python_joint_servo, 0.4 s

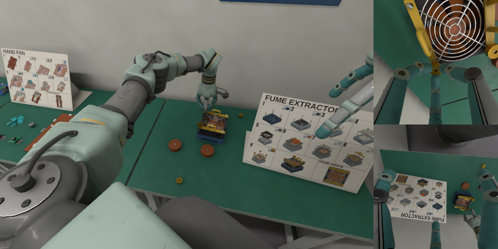R joints 117 20 -85 92 -109 128 121, 448 -56 433, 0 0 -100, 0 100 0, 142, tips 0 -82 147, 71 41 147, -71 41 147. L joints 86 33 -102 46 -110 92 -165, 638 364 107, 0 0 -100, -87 -50 0, 15, tips 0 16 145, 14 -8 146, -13 -8 145. Torso joints 390. Base. Head 38 46. Camera 90 51 645, 54 43 -72, 62 -79 0
right.servo_j([2.046, 0.345, -1.482, 1.610, -1.908, 2.240, 2.109])
right.gripper.move(0.142)
right.move_thumb(0.000, -0.082, 0.147)
right.move_index(0.071, 0.041, 0.147)
right.move_middle(-0.071, 0.041, 0.147)
left.servo_j([1.496, 0.581, -1.772, 0.807, -1.927, 1.605, -2.880])
left.gripper.move(0.015)
left.move_thumb(0.000, 0.016, 0.145)
left.move_index(0.014, -0.008, 0.146)
left.move_middle(-0.013, -0.008, 0.145)
torso.move(0.390)
base.move(0.000, 0.000, 0.000)
head.move(0.663, 0.804)

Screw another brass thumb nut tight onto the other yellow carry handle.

left.servo_j([1.494, 0.581, -1.757, 0.809, -1.945, 1.619, -2.602])
left.gripper.move(0.017)
left.move_thumb(0.000, 0.018, 0.145)
left.move_index(0.015, -0.009, 0.146)
left.move_middle(-0.014, -0.009, 0.146)
